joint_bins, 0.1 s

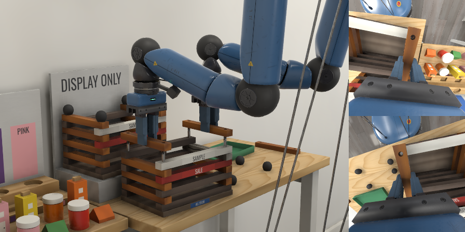R joints -41 6 104 0 -110 47, 371 37 987, 0 0 -100, 10 99 0, 23. L joints 8 -5 116 0 -111 -14, 395 261 988, 0 0 -100, 9 100 0, 23. Torso joints 830. Base. Camera -595 1233 1323, 66 -72 -19, -74 -68 -1

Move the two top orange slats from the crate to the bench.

128 129 130 128 125 128 0 128 129 130 128 126 128 0 128 128 128 128
